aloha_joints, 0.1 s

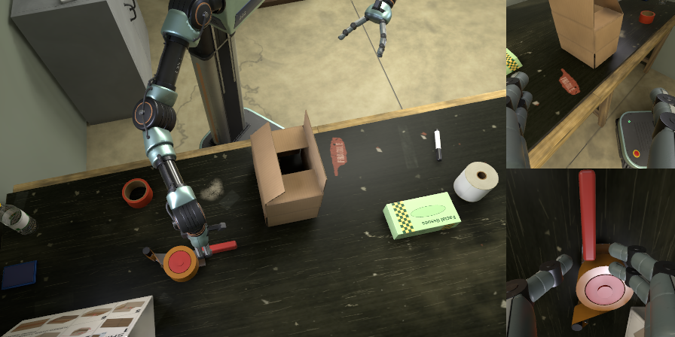R joints 11 61 58 60 -85 14, 397 -688 115, 0 1 -100, 75 -67 0, 39, tips 0 -29 145, 12 28 147, -12 28 146. L joints 15 27 107 92 -97 26, 460 147 296, -1 -88 -47, -100 4 -7, 126, tips 0 75 146, 12 -74 147, -12 -74 147. Torso joints 810. Base. Camera 798 -872 1318, -31 36 -88, 81 58 -5
[0.266, 0.469, 1.863, 1.608, -1.695, 0.451, 1.00, 0.000, 0.075, 0.146, 0.012, -0.074, 0.147, -0.012, -0.074, 0.147, 0.200, 1.064, 1.004, 1.042, -1.484, 0.237, 0.31, 0.000, -0.029, 0.145, 0.012, 0.028, 0.147, -0.012, 0.028, 0.146, 0.810, 0.000, 0.000, 0.000]

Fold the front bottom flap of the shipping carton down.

[0.267, 0.468, 1.863, 1.607, -1.696, 0.452, 1.00, 0.000, 0.076, 0.146, 0.012, -0.073, 0.147, -0.012, -0.074, 0.147, 0.217, 1.033, 0.958, 1.011, -1.462, 0.225, 0.31, 0.000, -0.029, 0.145, 0.012, 0.028, 0.146, -0.012, 0.027, 0.146, 0.810, 0.000, 0.000, 0.000]
